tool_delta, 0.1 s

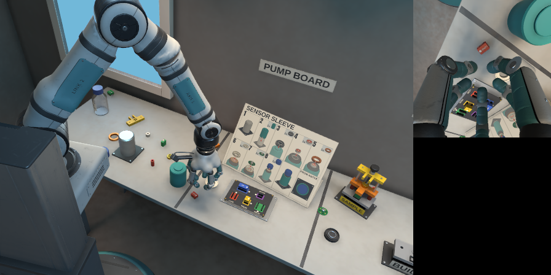R 45 899 781, 0 100 1, 73 -1 68, 36, tips 0 -26 147, 25 -8 146, 15 21 147, -15 21 147, -25 -8 147. Base. Camera 1754, 4 67 74, 100 -6 0

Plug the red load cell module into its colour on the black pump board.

R510492508500500497501t500500500i500500500m500500500r500500500l500500500 B500500500
